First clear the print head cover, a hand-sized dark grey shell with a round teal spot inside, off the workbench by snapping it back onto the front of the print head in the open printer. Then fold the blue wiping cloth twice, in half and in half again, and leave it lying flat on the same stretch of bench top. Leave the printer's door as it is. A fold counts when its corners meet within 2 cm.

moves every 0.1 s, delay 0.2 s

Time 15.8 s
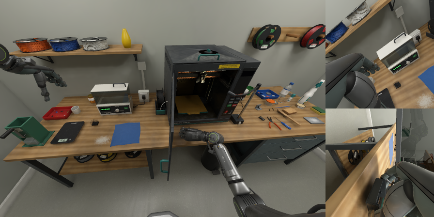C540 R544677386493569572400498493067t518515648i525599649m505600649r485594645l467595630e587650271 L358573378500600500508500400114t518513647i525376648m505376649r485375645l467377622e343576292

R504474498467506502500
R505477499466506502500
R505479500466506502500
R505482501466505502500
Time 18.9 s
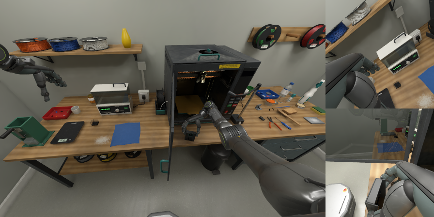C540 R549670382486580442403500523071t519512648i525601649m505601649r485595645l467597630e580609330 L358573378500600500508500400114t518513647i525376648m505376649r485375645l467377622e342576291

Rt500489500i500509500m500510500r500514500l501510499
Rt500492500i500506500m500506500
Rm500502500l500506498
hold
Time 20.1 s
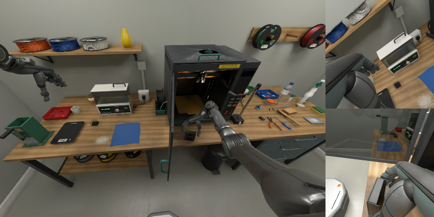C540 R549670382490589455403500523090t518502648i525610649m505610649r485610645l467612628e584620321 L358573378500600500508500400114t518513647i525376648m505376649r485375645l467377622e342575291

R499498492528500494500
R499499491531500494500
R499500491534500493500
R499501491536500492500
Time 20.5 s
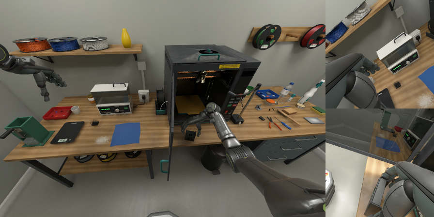C540 R549671381497599486403500523090t518502648i525610649m505610649r485610645l467612628e588630308 L358573378500600500508500400114t518513647i525376648m505376649r485375645l467377622e342576291

R499503491538500492500
R499505491539500492500
R499506491539500492500
R499507491539500491500
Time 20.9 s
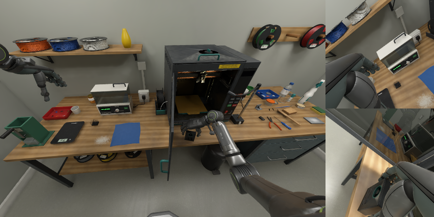C540 R549672381505598520403500523090t518502648i525610649m505610649r485610645l467612628e589642290 L358573378500600500508500400114t518513647i525376648m505376649r485375645l467377622e342576292

R499508491540500491500
R500510491540500491500
R500511492540500491500
R500513493539500491500
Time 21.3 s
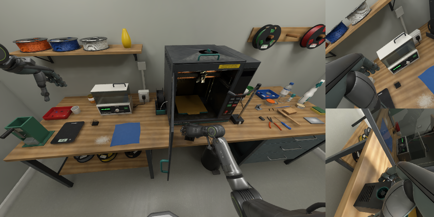C540 R548673381513580558403499523090t518502648i525610649m505610649r485610645l467612628e583652268 L358573378500600500508500400114t518513647i525376648m505376649r485375645l467377622e343576292

R500513494537500491500
R500513495533500492500
R500512495529500493500
R501511496524500495500
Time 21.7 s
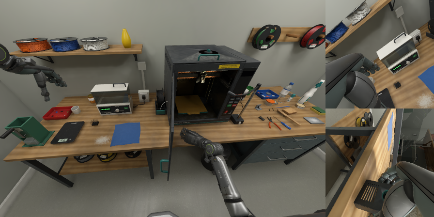C540 R548676380519550585402500522090t518502648i525610649m505610649r485610645l467612628e575656249 L358573379500600500508500400114t518513647i525376648m505376649r485375645l467377622e343576292

R502509497520501496500
R502507498516501496500
R502506498514501496500
R501505498514500496500
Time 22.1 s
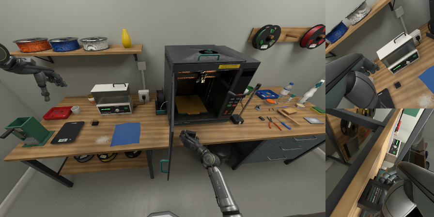C540 R548678380521528594403499522090t518502648i525610649m505610649r485610645l467612628e571657242 L358573379500600500508500400114t518513647i525376648m505376649r485375645l467377622e343576292

R501506498513500497500
R501506499513500497500
R502506499513500497500
R501506499513500497500
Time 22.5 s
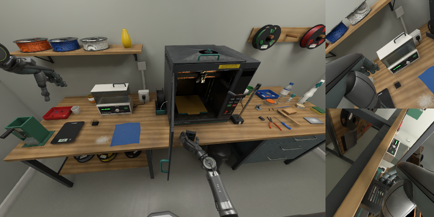C540 R548679380522512597403500522090t518502648i525610649m505610649r485610645l467612628e569657240 L358573379500600500508500400114t518513647i525376648m505376649r485375645l467377622e343576292

R501505499513500497500
R501505499512500497500
R502503499510501498500
hold
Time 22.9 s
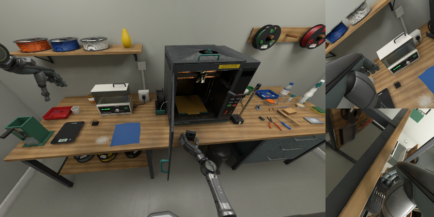C540 R548681380522500598402500522090t518502648i525610649m505610649r485610645l467612628e568657240 L358573379500600500508500400114t518513647i525376648m505376649r485375645l467377622e343576292

hold
hold
hold
hold
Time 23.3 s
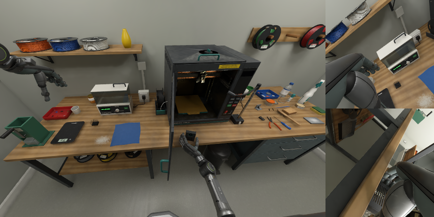C540 R549681380523495597403500523090t518502648i525610649m505610649r485610645l467612628e568657241 L358573379500600500508500400114t518513647i525376648m505376649r485375645l467377622e343576292

Rt500501500i500499500
Rt500505500i500495500m500496500r500496500l500496501
Rt500508500i500492500m500492500r500493500l500493502
Rt500510500i500490500m500490500r500490500l500491502
Rt500511500i500489500m500489500r500489500l500490501
Rt500511500i500489500m500489500r500489500l500490500
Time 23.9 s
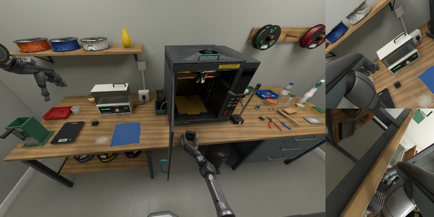C540 R549681380523495597403500523076t518509648i525602649m505603649r485603645l467605630e568657241 L358573379500600500508500400114t518513647i525376648m505376649r485375645l467377622e343576292

Rt500501500i500499500m500497500r500493500l500494500
Rt501523498i499491499m500497499r500498500l500499500
Rt502543491i499482497m500493498r500496499
Rt504555485i499474496m500488497r500494499
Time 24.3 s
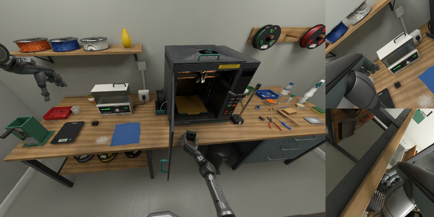C540 R549681380523495597403500523068t518511648i525597649m505597649r485596645l467596630e568657241 L358573379500600500508500400114t518513647i525376648m505376649r485375645l467377622e343576292

Rt504551485
Rt504553484i500469495m500483497l500497500
Ri500469494
Rl500497500
Ri499469494
hold
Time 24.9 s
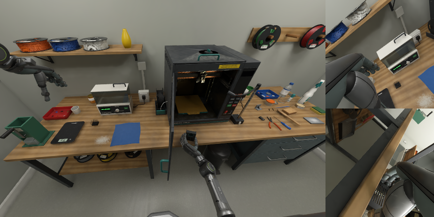C540 R549681380523495597403500523065t519515648i524598649m504598649r485598645l467594630e568657241 L358573379500600500508500400114t518513647i525376648m505376649r485375645l467377622e343576292

hold
R501485500
R502469500500499500500
R503451502
R504441503500498500500t501552483m501483496l500498500
R506436506501497500500
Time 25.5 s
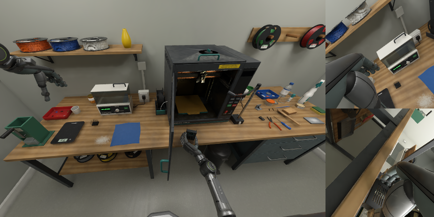C540 R549674380522495597402500522065t520515648i524598649m504598649r485597645l467594630e569657239 L358573379500600500508500400114t518513647i525376648m505376649r485375645l467377622e343576292

R509434509501495500500
R511432512501493500500
R513429516500491500500
R514426518500491501500
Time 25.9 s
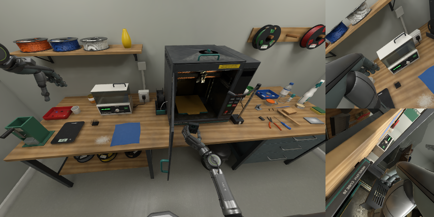C540 R551652383517494598401500517065t520515648i524598649m505598649r485597645l467594630e575657242 L358573379500600500508500400114t518513647i525376648m505376649r485375645l467377622e343576292

R515425519500490501500
R516424520500490501500
R516424520500490500500
R516424521500490500500t500552484r501492499l500498500
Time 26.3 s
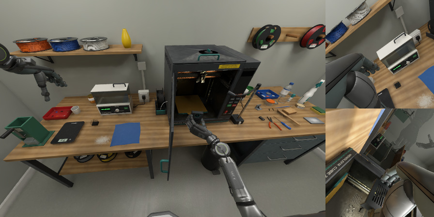C540 R554632389507495600400500507065t520515648i524598649m505598649r485597645l467594630e592652254 L358573379500600500508500400114t518513647i525376648m505376649r485375645l467377622e343576292

R514425522501490500500
R512426525501491500500
R509428530501493500500
R506433534501495500500
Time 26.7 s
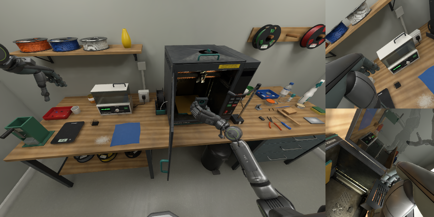C540 R558609396496495600400500496065t519515648i524598649m505598649r485597645l467593630e611641270 L357573378500600500508500400114t518513647i525376648m505376649r485375645l467377622e342576292

R503442534
R501455529
R500472519500499500500
R500485509t499552483i500469494
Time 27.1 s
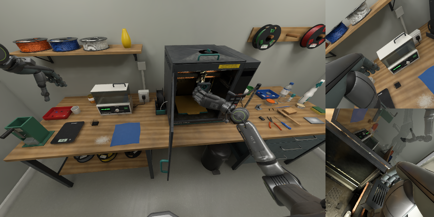C540 R559591406492494600400500492065t519515648i524598649m505598649r485597645l467593630e618629286 L358573378500600500508500400114t518513647i525376648m505376649r485375645l467377622e342576292

hold
hold
hold
L501499499
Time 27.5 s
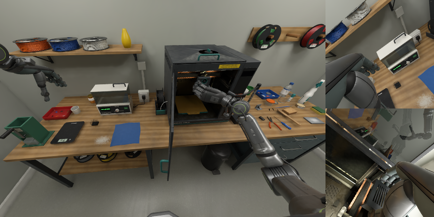C540 R559587409491495599400500491066t517514648i525597649m505598649r485598645l467593630e618627290 L358573378500600500508500400114t518513647i525376648m505376649r485375645l467377622e342576292

R502499502
R508498511
R515498522500501500500
R521497533
R524497540
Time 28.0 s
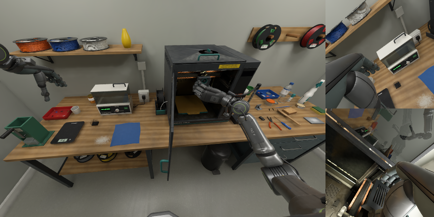C540 R560587410491495599400500491066t517514648i525597649m505598649r485598645l467593630e618626292 L358573378500600500508500400114t518513647i525376648m505376649r485375645l467377622e342576292

R524497543
R522497542499501500500
R515497540t502553484i500470494r501492499
R509498536
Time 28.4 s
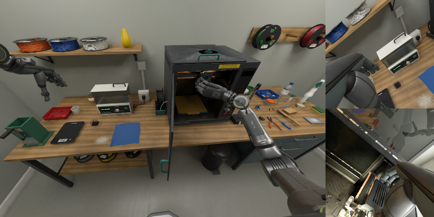C540 R567586422492495600400500492066t517514648i525597649m505598649r485598645l467593630e618620299 L358573378500600500508500400114t518513647i525376648m505376649r485375645l467377622e342576292

R503498533
R500499528
R499498523
R499499516
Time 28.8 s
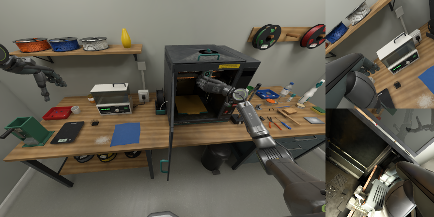C540 R570586434492495600400500492066t517514648i526597649m505598649r485598645l467593630e614616308 L358573378500600500508500400114t518513647i525376648m505376649r485375645l467377622e342576292

R499499509
R500499504
hold
hold
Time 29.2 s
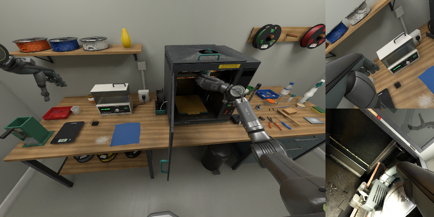C540 R569586440492496600400500492066t517514648i526597649m505598649r485598645l467593630e612614311 L358573378500600500508500400114t518513647i525376648m505376649r485375645l467377622e342576291

hold
R501501499502499500500t503553484
R502502499503498500500
R502503500
R501502501
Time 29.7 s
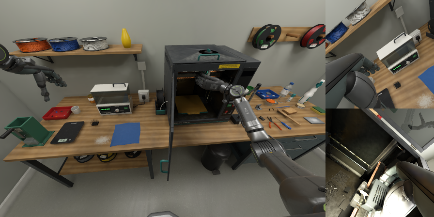C540 R569586440492495600400500492066t517514648i526597649m505598649r485598645l467593630e611614311 L358573378500600500508500400114t518513647i525376648m505376649r485375645l467377622e342576292

R500501502
R500502502
R501504501
R501508500
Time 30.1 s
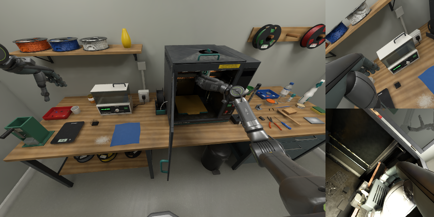C540 R569587441491493599400500491066t517514648i526597649m505598649r485598645l467592630e611614312 L358573378500600500508500400114t518513647i525376648m505376649r485375645l467377622e342576292

R501511500
R501514500
R501514500t506553484i499471494r501493499
hold
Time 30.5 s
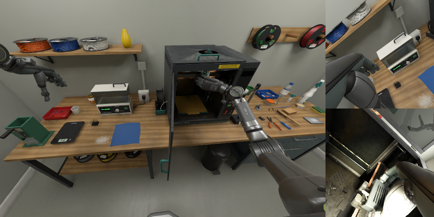C540 R570588441491492599400500491066t515514648i525597649m505598649r485598645l467592630e611615312 L358573379500600500508500400114t518513647i525376648m505376649r485375645l467377622e343576292

hold
hold
R501506499
R501501499
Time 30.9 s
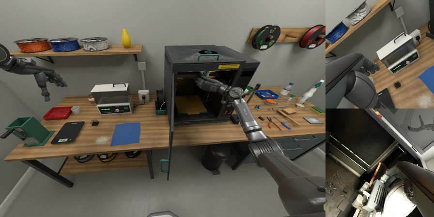C540 R569588442491492599400500491065t513514648i524597649m504598649r485599645l467592630e610615313 L358573379500600500508500400114t518513647i525376648m505376649r485375645l467377622e343576293

R501497499
R501495499
R501495499
Rt505553484l500502500
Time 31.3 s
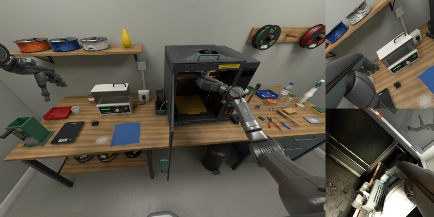C540 R569588441491493599400500491066t517514648i524597649m504598649r485598645l467591630e611615312 L358573379500600500508500400114t518513647i525376648m505376649r485375645l467377622e343576292

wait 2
Rt502553483i499470494l499501500
hold
Rt501541491i500477497m500488498r500495500
R501499500t500514499i500492500m500496500r500498500l500501500
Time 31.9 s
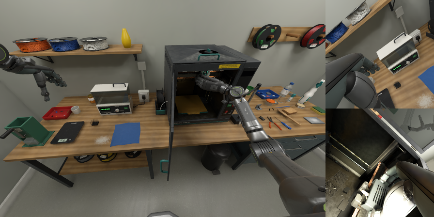C540 R569587440491493599400500491066t518514648i525597649m505598649r486598645l468591630e611615311 L358573378500600500508500400114t518513647i525376648m505376649r485375645l467377622e342576292

R501501500t500499500i501500500m501500500r500501500
Ri500501500m500501500
R501501498r500501500l500502500
R502501489t500500499i500501500m500501500r500501500
R503501478t500498500i500502500m500503500r500503500l500504500
R504500465t501495500i500506500m500507500r500506500l500509500
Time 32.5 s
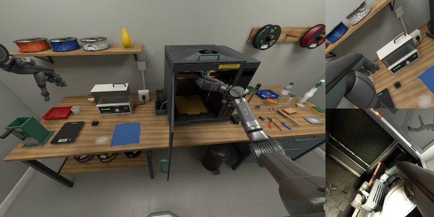C540 R569588441491493599400500491070t517512648i525600649m505600650r486600645l468592630e611615311 L358573378500600500508500400114t518513647i525376648m505376649r485375645l467377622e342576292

R505499456t501492500i500509500m500509499r500509500l500510500
R506501445t500492500i500510500m500510500r500511500l500513499
R506503438t500492500i500510500m500509500r500510500l500511498
R507504432t500496500i500505500m500505500
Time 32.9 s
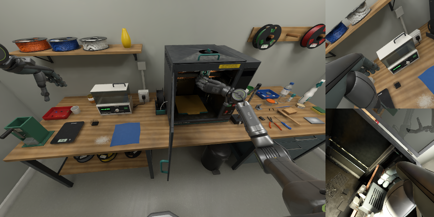C540 R570588430491493599400500491084t518506648i525607649m505608649r486607645l467603630e618619301 L358573378500600500508500400114t518513647i525376648m505376649r485375645l467377622e342576291

R506505431i500501500m500501500r500502500l500503499
R506504437i500498500m500499500r500499500
R505503447i500498500m500498500r500497500
R503502465i500498500m500497500
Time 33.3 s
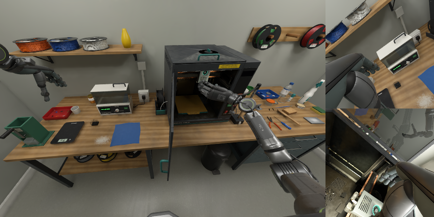C540 R572590411491493599400500491096t518500648i525613649m505614649r485615645l467611628e629621284 L358573378500600500508500400114t518513647i525376648m505376649r485375645l467377622e342576292

Rr500497500
Ri500499500
hold
R500499498
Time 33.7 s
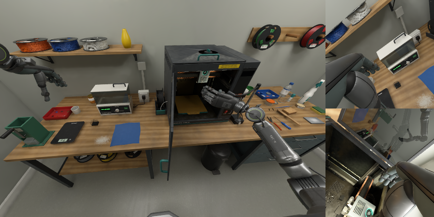C540 R573590400491493599400500491093t518500648i525611649m505611649r486612645l467612628e633621277 L358573379500600500508500400114t518513647i525376648m505376649r485375645l467377622e342576292

hold
hold
hold
Li499500500m500508500r500502500
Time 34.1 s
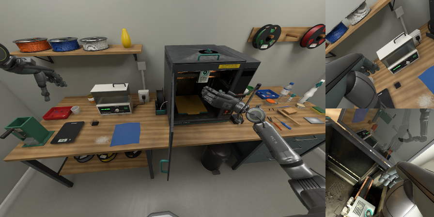C540 R573591400491493599400500491093t518500648i525611649m505611649r486611645l467612628e633621276 L358573378500600500508500400114t518513647i525376648m505376649r485375645l467377622e342576292

Li497500500m500531494r500523500l501509504
Li494500500m501560471r501561484l504542506
Li494500499m502561446r503573448l508572483
Lm502537453r503549438l508564449
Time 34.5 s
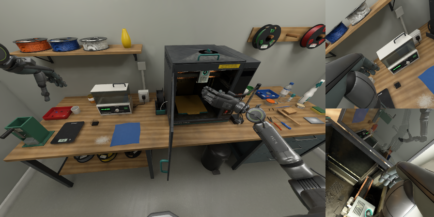C540 R573591400491493599400500491093t518500648i525611649m505611649r486611645l467612628e633621276 L358573379500600500508500400108t518513647i523376648m505397646r485390645l467383625e342576292

Lr502517457l504533448
Ll501505469
Lm500501493r500500497l500497490
L501500499t500498501i499500500r500499495l500499494
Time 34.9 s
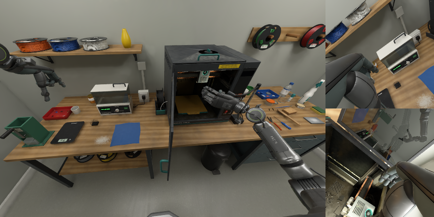C540 R573590400491493599400500491093t518500648i525611649m505611649r486611645l467612628e633621276 L358573378500600500508500400081t518513647i518381649m507447595r488453584l475455578e342576292

L506508501501501500500t500495501i500504500
L513518503503502501500t500492501i500507500
L525536509504504501500t500490501i500509500
L537551513506506500500t500490500i500509499
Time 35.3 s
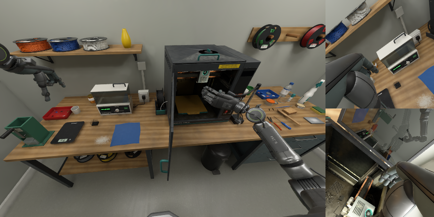C540 R573590400491493599400500491093t518500648i525611649m505611649r486611645l467612628e633621276 L358574379500600500508500400076t518510648i518384650m507448588r488452579l475454571e343578292

L547562516506506499500i500510499
L553567517506506497500i500510500
R501499499 L556568516506505495500t500499498i500510500
L557568515505504493500t500495499i500510500
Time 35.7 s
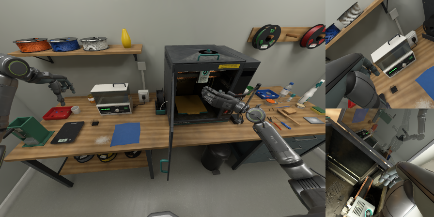C540 R573591400491493599400500491093t518500648i525611649m505611649r486611645l467612628e633621276 L371592384500600506502506400057t518498648i518398649m507448588r488452579l475454571e351594292

L557569513504503492500t500492500i500511500
L557569511503502491500t500490500i500511500
L556570510502500491500t500489500i500511500
L555571509501499491500t500488500i500511500
